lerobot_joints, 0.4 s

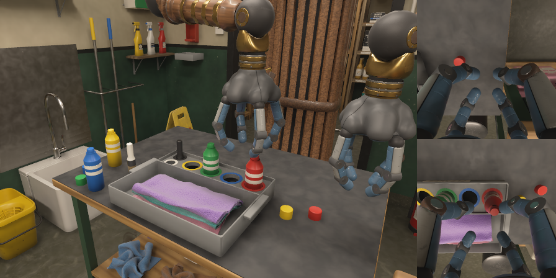R joints 10 67 -94 83 68 -83 30, 644 118 161, 0 0 -100, 71 70 0, 68, tips 0 -44 179, 44 0 179, 0 44 178, -43 0 178. L joints 66 68 -105 101 65 -80 -5, 622 371 128, 0 0 -100, -70 71 0, 39, tips 0 29 179, 29 0 179, 0 -29 179, -30 0 179. Torso joints 504. Base. Camera 1231 398 428, -77 -52 -37, -56 83 0
{"right_j1.pos": 9.9, "right_j2.pos": 67.4, "right_j3.pos": -93.7, "right_j4.pos": 82.6, "right_j5.pos": 67.7, "right_j6.pos": -83.3, "right_j7.pos": 29.9, "right_grip.pos": 35, "right_thumb_x.pos": 0.0, "right_thumb_y.pos": -43.7, "right_thumb_z.pos": 178.9, "right_index_x.pos": 43.9, "right_index_y.pos": 0.0, "right_index_z.pos": 178.8, "right_middle_x.pos": -0.4, "right_middle_y.pos": 43.7, "right_middle_z.pos": 178.4, "right_ring_x.pos": -43.4, "right_ring_y.pos": -0.4, "right_ring_z.pos": 178.3, "left_j1.pos": 66.1, "left_j2.pos": 67.6, "left_j3.pos": -105.2, "left_j4.pos": 100.8, "left_j5.pos": 64.8, "left_j6.pos": -80.2, "left_j7.pos": -5.4, "left_grip.pos": 20, "left_thumb_x.pos": 0.0, "left_thumb_y.pos": 29.5, "left_thumb_z.pos": 179.2, "left_index_x.pos": 29.4, "left_index_y.pos": -0.2, "left_index_z.pos": 179.2, "left_middle_x.pos": 0.0, "left_middle_y.pos": -29.5, "left_middle_z.pos": 179.2, "left_ring_x.pos": -30.1, "left_ring_y.pos": -0.3, "left_ring_z.pos": 179.2, "t1.pos": 503.6, "forward.pos": 0.0, "left.pos": 0.0, "turn_left.pos": 0.0}

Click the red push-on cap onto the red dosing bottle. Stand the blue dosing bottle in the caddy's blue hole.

{"right_j1.pos": 17.3, "right_j2.pos": 68.7, "right_j3.pos": -94.3, "right_j4.pos": 83.4, "right_j5.pos": 69.0, "right_j6.pos": -83.2, "right_j7.pos": 23.4, "right_grip.pos": 35, "right_thumb_x.pos": 0.0, "right_thumb_y.pos": -43.5, "right_thumb_z.pos": 178.8, "right_index_x.pos": 44.3, "right_index_y.pos": -0.4, "right_index_z.pos": 178.7, "right_middle_x.pos": -0.4, "right_middle_y.pos": 43.2, "right_middle_z.pos": 178.3, "right_ring_x.pos": -42.7, "right_ring_y.pos": -0.4, "right_ring_z.pos": 178.3, "left_j1.pos": 65.6, "left_j2.pos": 67.3, "left_j3.pos": -105.3, "left_j4.pos": 100.7, "left_j5.pos": 64.5, "left_j6.pos": -80.1, "left_j7.pos": -5.0, "left_grip.pos": 20, "left_thumb_x.pos": 0.0, "left_thumb_y.pos": 29.4, "left_thumb_z.pos": 179.2, "left_index_x.pos": 29.3, "left_index_y.pos": -0.2, "left_index_z.pos": 179.2, "left_middle_x.pos": 0.0, "left_middle_y.pos": -29.3, "left_middle_z.pos": 179.5, "left_ring_x.pos": -30.4, "left_ring_y.pos": -0.3, "left_ring_z.pos": 179.3, "t1.pos": 502.3, "forward.pos": 0.2, "left.pos": 0.0, "turn_left.pos": 0.0}
